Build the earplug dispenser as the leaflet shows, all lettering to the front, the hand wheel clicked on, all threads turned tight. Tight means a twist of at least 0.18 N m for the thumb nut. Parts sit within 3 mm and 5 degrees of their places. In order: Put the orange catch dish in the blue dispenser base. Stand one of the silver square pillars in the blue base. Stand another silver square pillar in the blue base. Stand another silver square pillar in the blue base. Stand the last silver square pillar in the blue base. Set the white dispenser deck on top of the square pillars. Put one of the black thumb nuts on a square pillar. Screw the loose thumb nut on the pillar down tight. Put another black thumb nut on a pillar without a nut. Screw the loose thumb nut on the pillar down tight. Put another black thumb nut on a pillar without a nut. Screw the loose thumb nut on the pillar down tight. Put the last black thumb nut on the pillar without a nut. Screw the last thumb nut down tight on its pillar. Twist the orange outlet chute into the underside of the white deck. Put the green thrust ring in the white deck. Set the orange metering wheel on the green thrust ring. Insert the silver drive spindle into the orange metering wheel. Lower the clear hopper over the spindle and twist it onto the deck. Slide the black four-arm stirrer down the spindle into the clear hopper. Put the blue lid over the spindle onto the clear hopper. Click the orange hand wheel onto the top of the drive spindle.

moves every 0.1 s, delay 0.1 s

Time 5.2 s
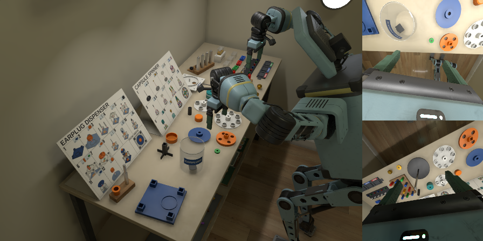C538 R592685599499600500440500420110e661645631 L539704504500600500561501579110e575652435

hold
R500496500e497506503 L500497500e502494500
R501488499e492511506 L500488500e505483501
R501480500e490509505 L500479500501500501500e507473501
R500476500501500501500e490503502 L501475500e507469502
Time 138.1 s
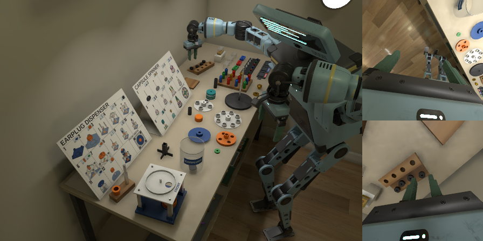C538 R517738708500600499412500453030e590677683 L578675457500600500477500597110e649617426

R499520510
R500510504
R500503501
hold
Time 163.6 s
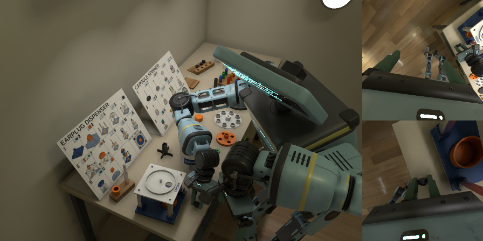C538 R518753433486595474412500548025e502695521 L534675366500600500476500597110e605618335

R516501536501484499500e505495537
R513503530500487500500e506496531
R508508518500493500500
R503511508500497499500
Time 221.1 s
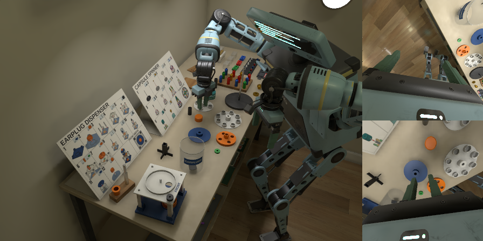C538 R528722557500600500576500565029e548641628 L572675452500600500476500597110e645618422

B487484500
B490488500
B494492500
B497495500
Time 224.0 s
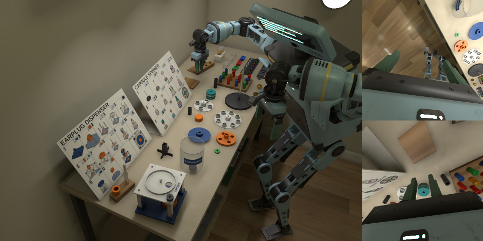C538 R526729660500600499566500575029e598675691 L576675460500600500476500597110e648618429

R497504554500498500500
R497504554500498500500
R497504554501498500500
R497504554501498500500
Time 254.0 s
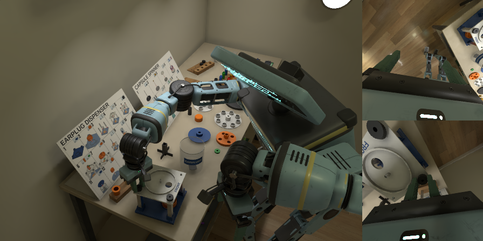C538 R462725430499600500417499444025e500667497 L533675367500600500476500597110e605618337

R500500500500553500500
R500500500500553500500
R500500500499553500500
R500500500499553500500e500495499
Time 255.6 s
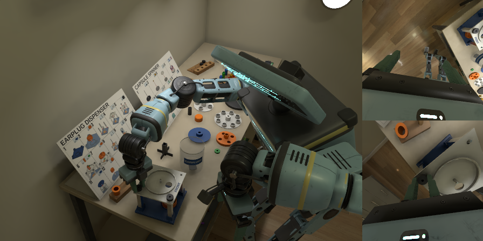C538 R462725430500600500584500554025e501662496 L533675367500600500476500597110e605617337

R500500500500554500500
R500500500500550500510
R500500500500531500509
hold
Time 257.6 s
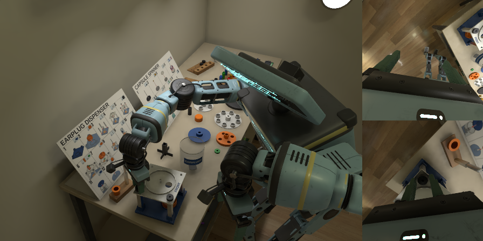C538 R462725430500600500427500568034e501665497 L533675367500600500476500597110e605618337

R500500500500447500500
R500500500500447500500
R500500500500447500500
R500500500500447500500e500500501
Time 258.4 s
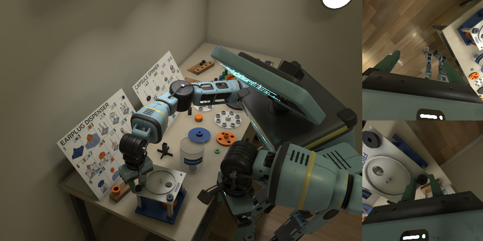C538 R462725430499600500433499426034e500667497 L533675367500600500476500597110e605618337

R500500500500447500500
R500500500500447500500
R500500500500447500500
R500500500500447500500
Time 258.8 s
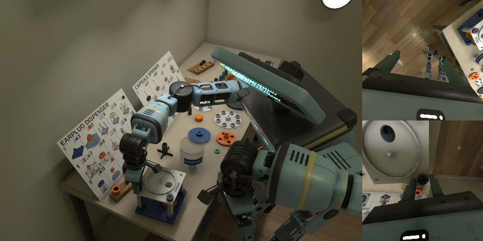C538 R462725430499600499506499400034e500669498 L533675367500600500476500597110e605618337

R500500500500447500500
R501500500500450500500
R500500500500469500500
R500500500500489500500
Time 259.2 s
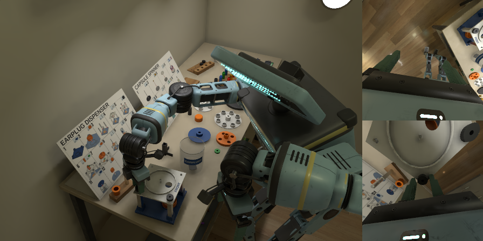C538 R462725430500600499566499425034e500670498 L533675367500600500476500597110e605618337

hold
R500500500500500500480
R500500500
hold
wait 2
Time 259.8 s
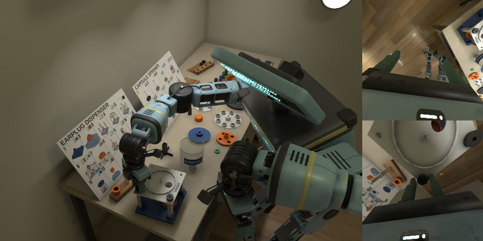C538 R462725430500600499567499426027e500670498 L533675367500600500476500597110e605618337

hold
hold
hold
R500500500500522500500e500496499
R500500500500544500500
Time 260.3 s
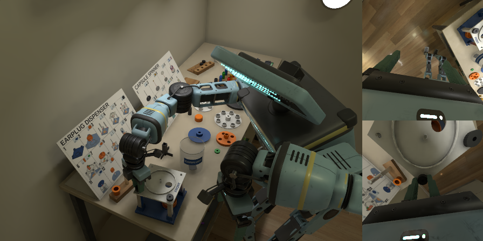C538 R462725430500600499564499423025e500670498 L533675367500600500476500597110e605618337

R500500500500552500500
R500500500500553500500
R500500500500553500500
R500500500500553500500
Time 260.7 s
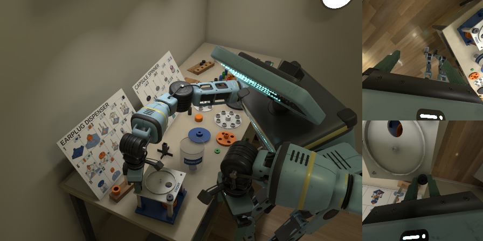C538 R462725430499600499492499400025e500668498 L533675367500600500476500597110e605618337

R500500500500553500500
R500500500500553500500
R500500500500553500500
R500500500500554500500e501494498
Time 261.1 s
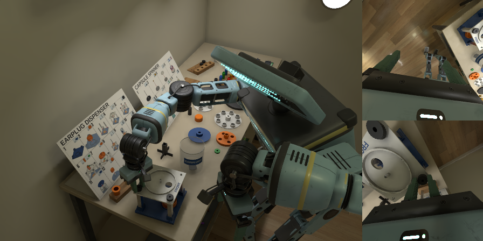C538 R462725430499600500418499443025e500668497 L533675367500600500476500597110e605618337

R500500500500554500500
R500500500500553500500
R500500500499553500500
R500500500499554500500
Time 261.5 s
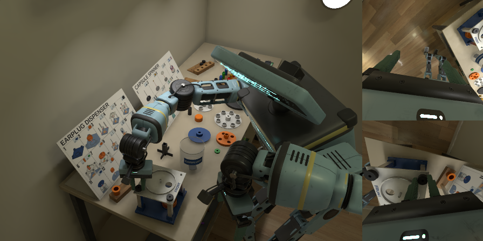C538 R462725430499600500400499509025e501666497 L533675367500600500476500597110e605618337

R500500500500553500500
R500500500500553500500
R500500500500553500500
R500500500500553499500
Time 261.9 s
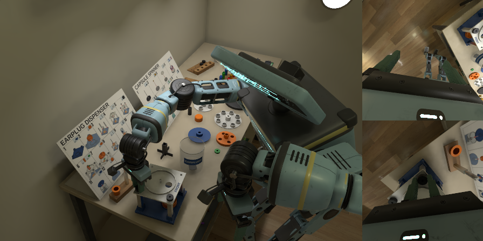C538 R462725430499600500445500583025e501665497 L533675367500600500476500597110e605618337

R500500500500553500500
R500500500500553500500e501494499
R500500500500553500500
R500500500500553500500
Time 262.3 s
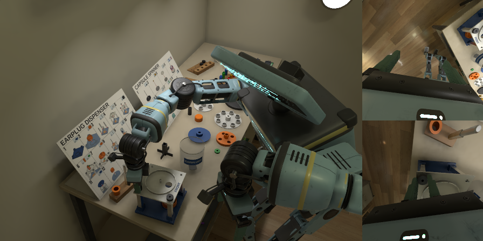C538 R462725430500600500511500599025e501664496 L533675367500600500476500597110e605618337

R500500500500553500500
R500500500500553500500
R500500500500554500500
R500500500500553500500
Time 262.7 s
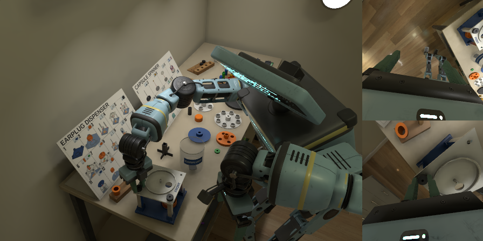C538 R462725430500600500585500553025e501662496 L533675367500600500476500597110e605618337

R500500500500553500500
R500500500500550500510
R500500500500531500500
R500500500500511500500
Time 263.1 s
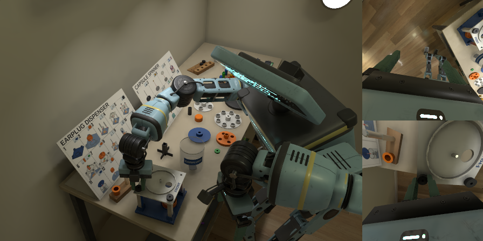C538 R462725430500600499600500490025e502661496 L533675367500600500476500597110e605618337

hold
hold
hold
R500500500500496500500
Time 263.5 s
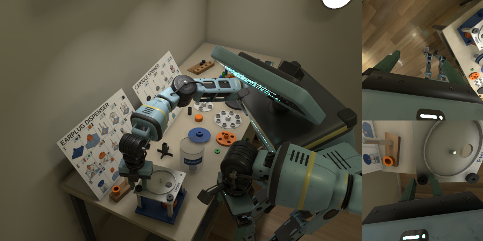C538 R462725430500600499599500489035e502661496 L533675367500600500476500597110e605618337

R500500500500478500500
R500500500500458500500e500501500
R499500500500449500500
R500500500500447500500
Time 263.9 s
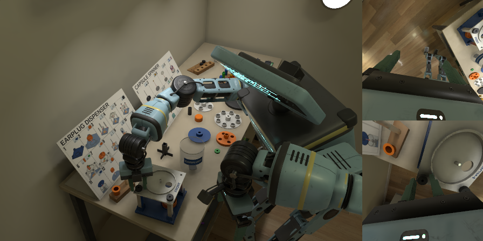C538 R462725430500600499595500530035e502661496 L533675367500600500476500597110e605618337

R500501500500447500500
R500500500500447500500
R500500500500447500500
R500500500500447500500
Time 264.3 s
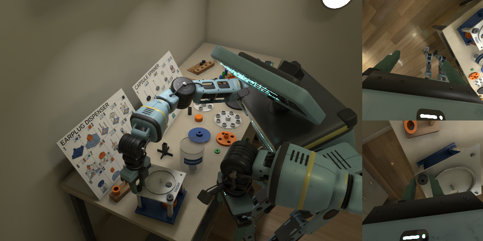C538 R462725430500600500537500593035e501663496 L533675367500600500476500597110e605618337

R500500500499447500500
R500500500499447500500
R500500500500447501500
R500500500500447501500
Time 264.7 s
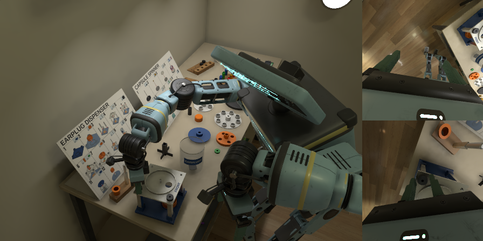C538 R462725430500600500460500591035e501665497 L533675367500600500476500597110e605618337

R500500500500446500500
R500500500500447500500
R499500500500447500500
R500500500500447500500e500499500
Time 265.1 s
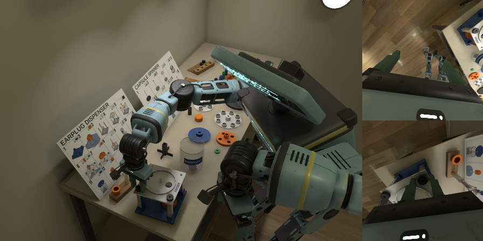C538 R462725430499600500406499535035e500667497 L533675367500600500476500597110e605618337

R500500500500447500500
R500500500500447500500
R500500500500447500500
R500500500500447500500
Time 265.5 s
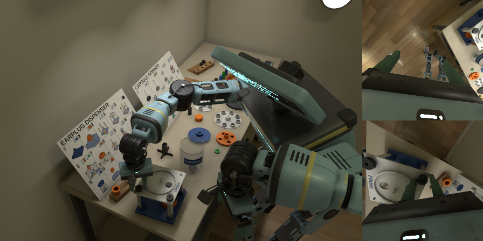C538 R462725430499600499409499458035e500667497 L533675367500600500476500597110e605618337

R500500500500447500500
R500500500500447500500
R500500500500447500500
R500500500500446500500
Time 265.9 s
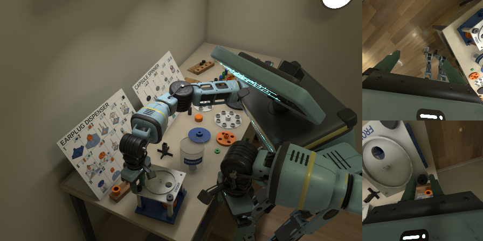C538 R462725430499600499467499406035e500668497 L533675367500600500476500597110e605618337

R500500500500446500500
R500500500500447500500
R500501500500447500500
R500501500500451500500
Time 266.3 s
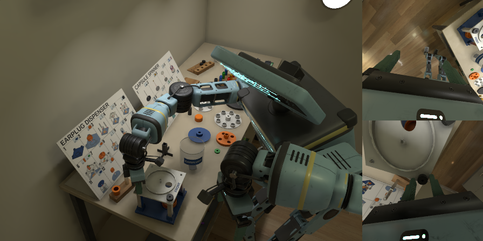C538 R462725430500600499535499406035e500669498 L533675367500600500476500597110e605618337

R500500500500469500500
hold
hold
R500500500500500500479
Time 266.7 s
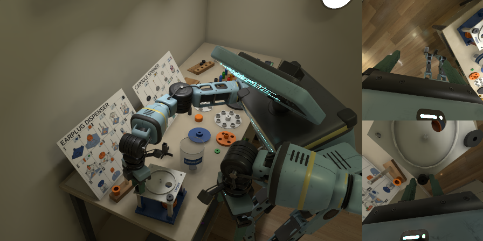C538 R462725430500600499567499426035e500670498 L533675367500600500476500597110e605618337

hold
hold
hold
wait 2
R500500500500522500500
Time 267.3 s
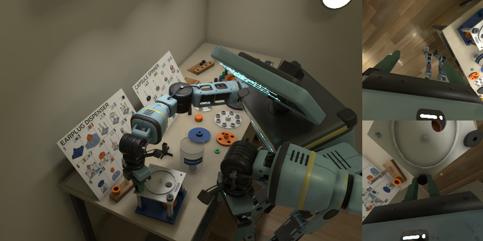C538 R462725430500600499567499426024e500670498 L533675367500600500476500597110e605618337

R500500500500544500500e500495499
R500500500500553500500
R500500500500553500500
R500500500500553500500
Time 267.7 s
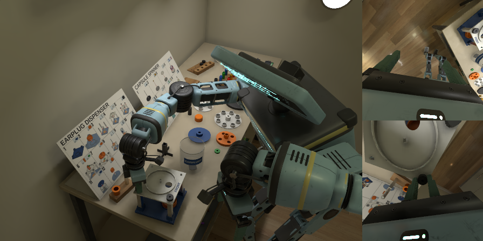C538 R462725430500600499522499402024e500668498 L533675367500600500476500597110e605618337

R500500500500553500500
R500500500500553500500
R500500500500553500500
R500500500500553500500
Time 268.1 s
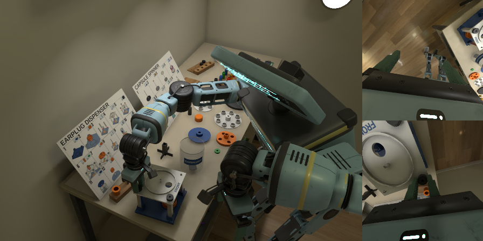C538 R462725430499600499438499422024e500668497 L533675367500600500476500597110e605618337

R500500500500553500500
R500500500500553500500
R500500500500553500500e501494499
R500500500500553500500
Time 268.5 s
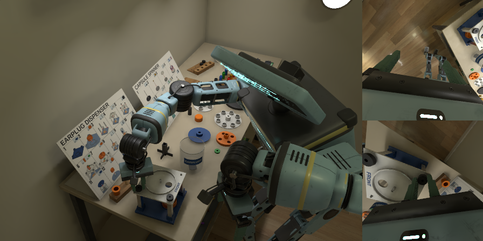C538 R462725430499600500401499489024e500666497 L533675367500600500476500597110e605618337

R500500500500553500500
R500500500500553500500
R500500500500553500500
R500500500500554500500
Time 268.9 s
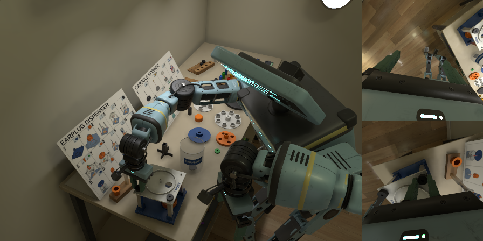C538 R462725430499600500416500555024e501665497 L533675367500600500476500597110e605618337

R500500500500554500500
R500500500500553500500
R500500500500553500500
R500500500500553500500
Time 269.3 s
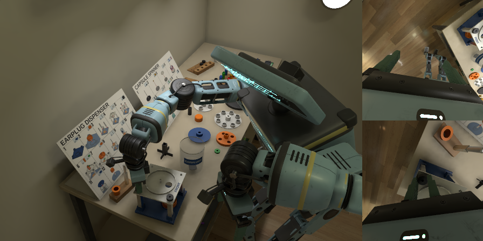C538 R462725430500600500481500598024e501665496 L533675367500600500476500597110e605618337

R500500500500552500500e501494498
R500500500500545500500
R500500500500538500500
R500500500500535500500
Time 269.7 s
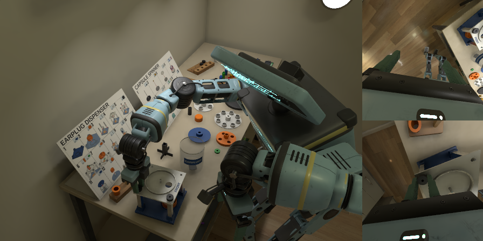C538 R462725430500600500552500585024e501663496 L533675367500600500476500597110e605618337

R500500500500532500500
R500500500500525500500
R500500500500517500500
R500500500500513500500
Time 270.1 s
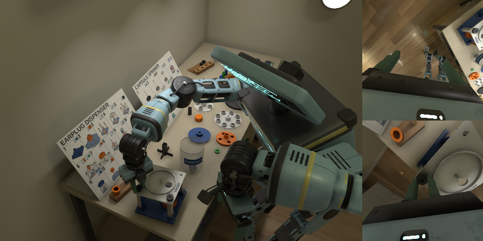C538 R462725430500600499585500552024e501662496 L533675367500600500476500597110e605618337

R500500500500512500500
R500500500500513500500
R500500500500512500500
R500500500500496500500
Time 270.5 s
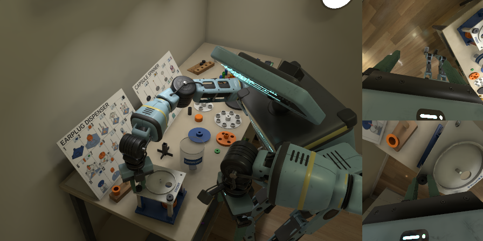C538 R462725430500600499593501538024e501661496 L533675367500600500476500597110e605618337

hold
hold
hold
hold
R500500500500508500500
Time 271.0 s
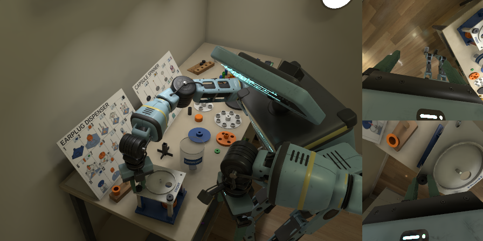C538 R462725430500600499591500543024e501662496 L533675367500600500476500597110e605618337

R500500500500516500500
R500500500500521500500
R500500500500521500500
R500500500500513500500
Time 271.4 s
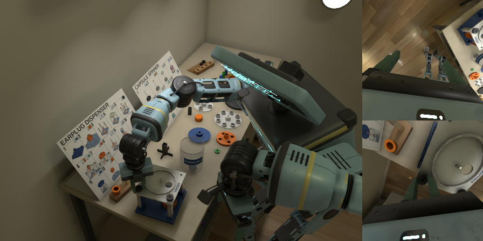C538 R462725430500600499598501522025e501661496 L533675367500600500476500597110e605618337

R500500500500505500500
hold
hold
R500500500500501500513
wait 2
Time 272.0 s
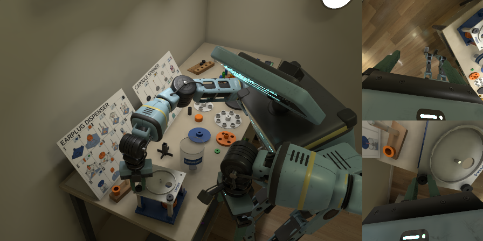C538 R462725430500600499599501514025e501661496 L533675367500600500476500597110e605618337

hold
hold
hold
hold
hold
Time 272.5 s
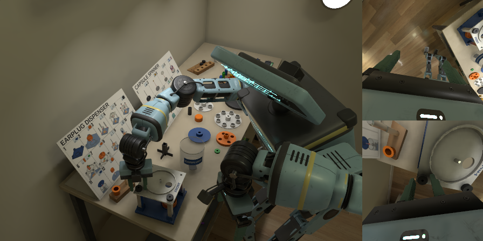C538 R462725430500600499599500514038e501661496 L533675367500600500476500597110e605618337

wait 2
R500489500
R501479503500499500492
R503480517500494500500
R505489534501489499500
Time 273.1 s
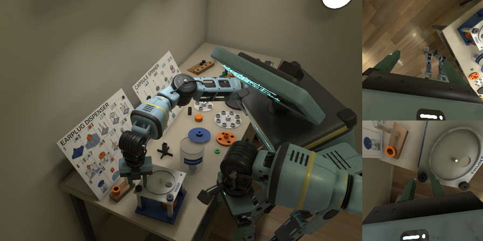C538 R463720431499600499599501516030e501657500 L533675367500600500476500597110e605618337

R506497547501486499500
R508503552500484499500
R509507553500483499500
R508507552500483500500
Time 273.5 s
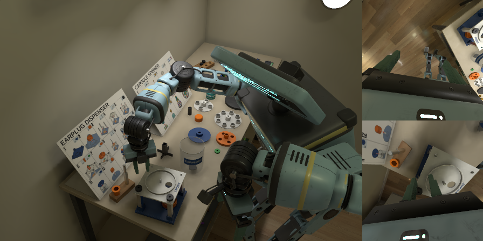C538 R465719448500600500594500534030e500655516 L533675367500600500476500597110e605618336

R508506549500484500500
R508506546500486499500e509500544
R506505534501490499500
R503503522501493500500
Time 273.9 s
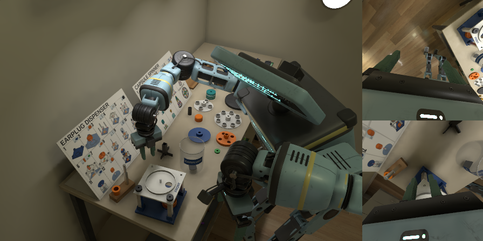C538 R468722469500600500584500555030e502655538 L533675367500600500476500597110e605618336

R501501509
R501501503
hold
hold
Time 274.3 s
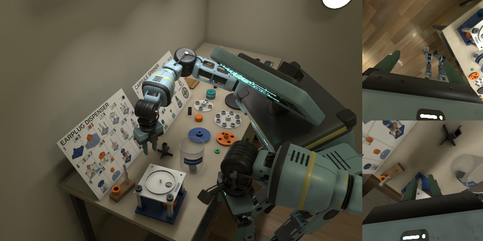C538 R469722475500600500580500560030e503655543 L533675367500600500476500597110e605618337

hold
B499498500
B496495500
B492491500
B489488500
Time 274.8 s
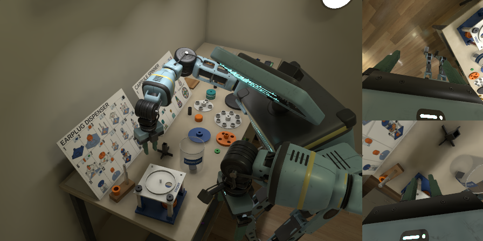C538 R470722477500600501580500560030e504655544 L534676368500600500476500597110e605618338

B487484500
B484481500
B482477501
R500500501 B479474501
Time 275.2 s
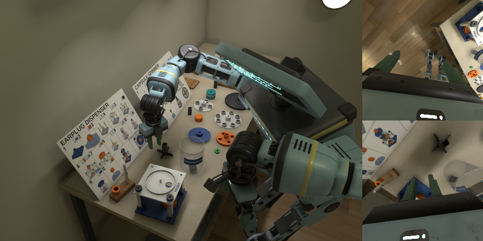C538 R474722485500600501580500560030e507655552 L538676377500600500476500597110e609618345

B477472500
B475470500
B473468501
B472466501
